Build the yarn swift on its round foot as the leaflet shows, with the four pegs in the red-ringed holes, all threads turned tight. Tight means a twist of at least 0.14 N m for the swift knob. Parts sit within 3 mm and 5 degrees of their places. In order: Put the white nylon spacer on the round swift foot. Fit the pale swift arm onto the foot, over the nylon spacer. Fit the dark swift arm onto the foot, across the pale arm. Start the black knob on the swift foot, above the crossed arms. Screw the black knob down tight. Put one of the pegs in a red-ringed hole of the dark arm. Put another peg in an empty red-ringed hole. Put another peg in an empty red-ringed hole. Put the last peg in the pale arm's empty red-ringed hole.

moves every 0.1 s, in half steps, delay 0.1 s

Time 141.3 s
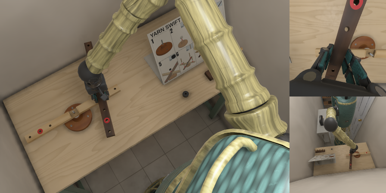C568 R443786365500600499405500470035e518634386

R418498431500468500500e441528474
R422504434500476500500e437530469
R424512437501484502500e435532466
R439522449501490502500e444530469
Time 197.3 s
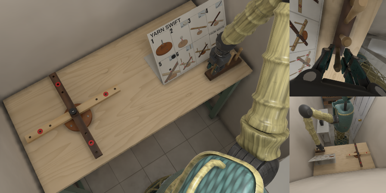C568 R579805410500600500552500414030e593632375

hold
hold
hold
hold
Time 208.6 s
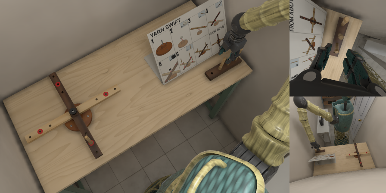C568 R590786416500600499551499414045e616624359

hold
hold
R498522501502500499494
R496546500502500499485
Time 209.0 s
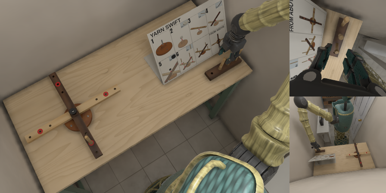C568 R590786416500600500551500414045e615625360

R496564500500500500500e485538550
R497570502
R500560500
R499540498
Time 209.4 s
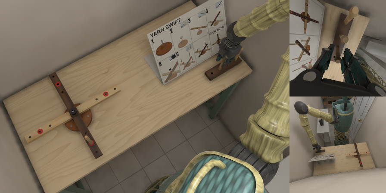C568 R590800416500600500551499414030e610632370

R498516497
hold
hold
R500500500500500500480
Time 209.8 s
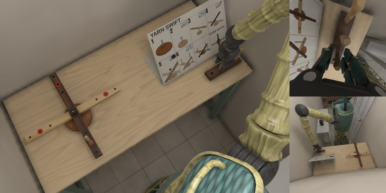C568 R590804416500600500551500414030e608635374

hold
hold
hold
R499498498
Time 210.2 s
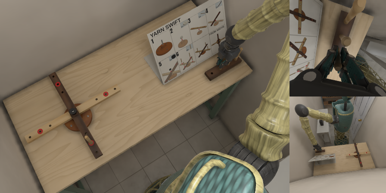C568 R590804416500600500551500414010e608635374

hold
hold
R499476498
R496452498
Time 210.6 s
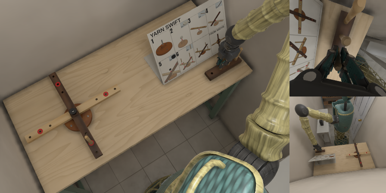C568 R590804416500600500551500414010e608635374

R480442494e509464459
R458446487
R429460482
R405470478500498500500
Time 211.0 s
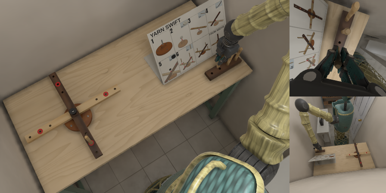C568 R583792415500600500551500414011e608628366

R396480474e430480495
R395484473500498500500e431484497
R395488470498496501500
R394490473499496503500
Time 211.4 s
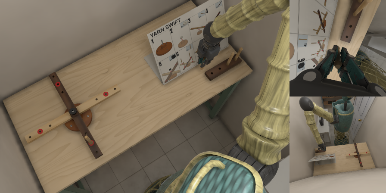C568 R561788409501600500553500415010e592622364

R392490472501496502500
R393488471e431492492
R394488473498496501500e439496494
R394488476e438498492
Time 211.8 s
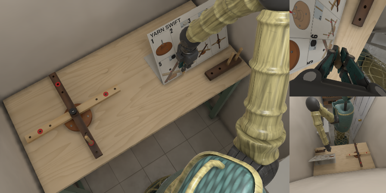C568 R538786402501600501555500416010e574620362

R393490478499496503500e437500491
R392488479e439502490
R391488478501496502500e440504488
R392488479e440506488
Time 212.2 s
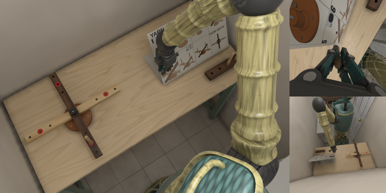C568 R514783397501600500557500418010e558619360

R392488484498496501500e443508489
R391490487e442510492
R391490487499496503500e445512492
R391488487e447512491
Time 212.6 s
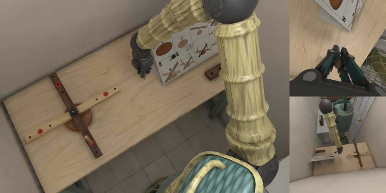C568 R491781394501600500559499420010e544621357

R393488488501496502500e445516492
R392488491
R392490491498496501500
R391488494
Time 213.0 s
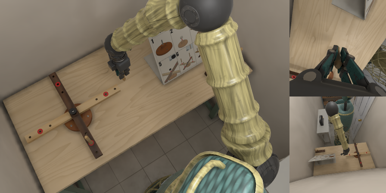C568 R467779391501600500561500421010e531625354

R392488495501496502500e446526494
R391488496501496502500
R392490498
R393490500501496502500
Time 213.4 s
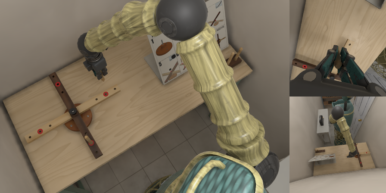C568 R443776390501600500564499423010e518631353

R392490498e446538497
R394488497501496502500
R393488500
R393490500500498500500
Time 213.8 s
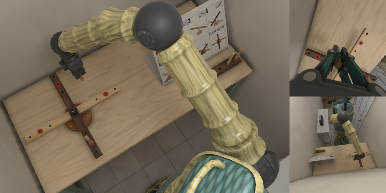C568 R419774390501600500566500425010e505639351

R392496498500498500500
R395502499501498502500e443562496
R413516499
R438528500
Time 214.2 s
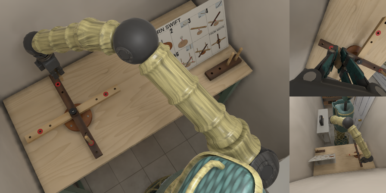C568 R396774390501600500567499426010e491652349

R467530500
R489526502
R503522501
R503518501
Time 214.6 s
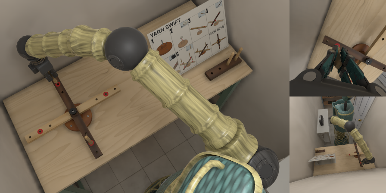C568 R389780390501600500567500426010e485661349

R500512500
hold
R502500499
hold
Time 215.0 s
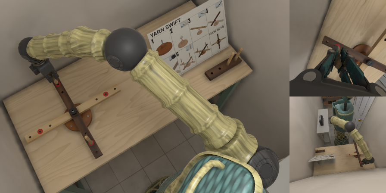C568 R389782390500600500567500426010e484662350

hold
hold
R498504501
R498510501
R498514501
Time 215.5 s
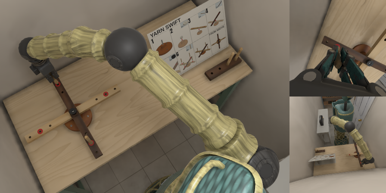C568 R389782390500600500567500426010e484662350

R499514498
R499512498
R500510500
hold
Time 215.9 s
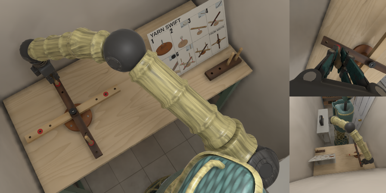C568 R389786390501600500567500426010e483664350

hold
hold
R501502497
R500506500
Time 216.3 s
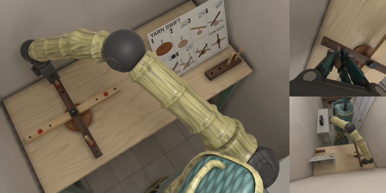C568 R389786390500600500567500426010e483664350

R500510500
R500508500
hold
hold
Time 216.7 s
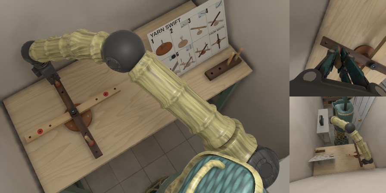C568 R389788390500600500567500426010e482665350

R500500500500500500522
hold
hold
hold
hold
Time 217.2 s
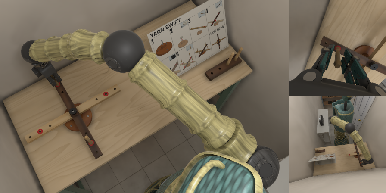C568 R389788390500600500567500426033e482665350

hold
hold
hold
hold
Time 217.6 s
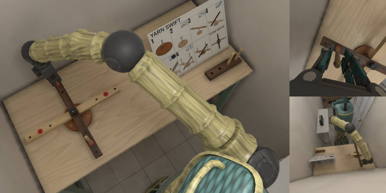C568 R389788390500600500567500426033e482665350

hold
R502474499
R502446499e518470498
R511420498
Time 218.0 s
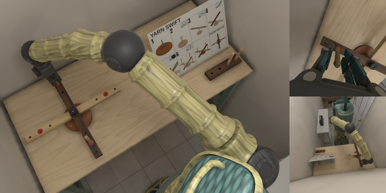C568 R389786390501600500567500426033e483664350

R524408497
R552414495
R577434494498500501503
R596460493498502501500e574424500
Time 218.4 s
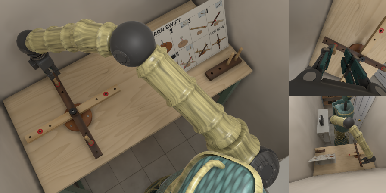C568 R395768390500600501567500425033e491650348

R607480493e572432501
R610496494499502498500e568440502
R610504494499504498500e566450503
R609508499e564458504
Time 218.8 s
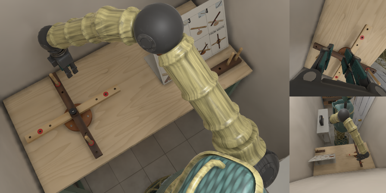C568 R417763388499600500566501425036e507635347

R611508507499504498500e564462507
R611508510499504498503e563466509
R609510511e563470509
R609508513501502497500e563474509
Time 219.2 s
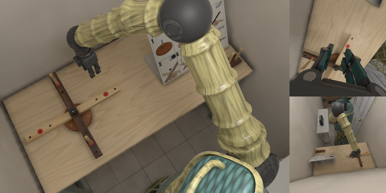C568 R442764389499600500563500423038e522626349

R608508516501504497500
R608508516499504498500
R607508519
R608508521499504498500e565484513
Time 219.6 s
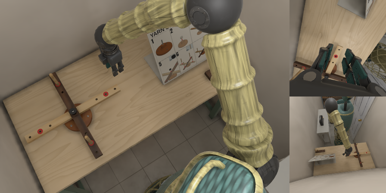C568 R465766392500600500562500421039e536620351

R607508522502504499503e567486512
R606508520502504499500
R608508521
R607508522499502498500
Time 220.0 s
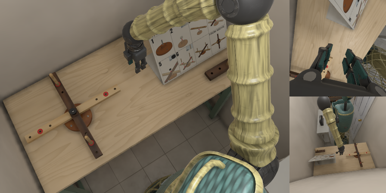C568 R489768397499600500560501420042e551617353

R605508523499504498500e568494509
R606508525501504497500e568496509
R606508525501504497503e567496504
R606508525e567498504
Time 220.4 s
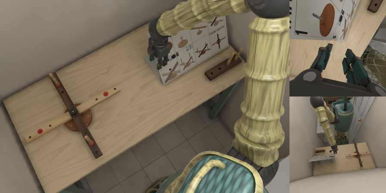C568 R513770402499600500558500418042e567615355

R606506525502502499500e568500502
R606506525502504499500e568502502
R606508525
R607508526501504497500
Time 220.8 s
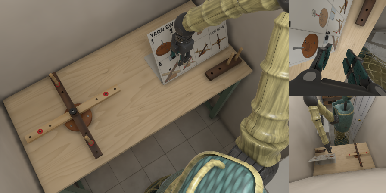C568 R536772407499600500556501417045e584616356

R606506527e567508497
R604506526501502497500
R607506526501504497500
R607506526e568512494
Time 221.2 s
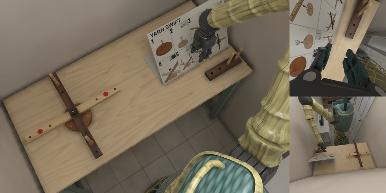C568 R560774413500600500554500416045e600618356

R607508526499502498500
R607510526500502500500e551512494
R604514526502502499500e511504498
R593522523e495506510
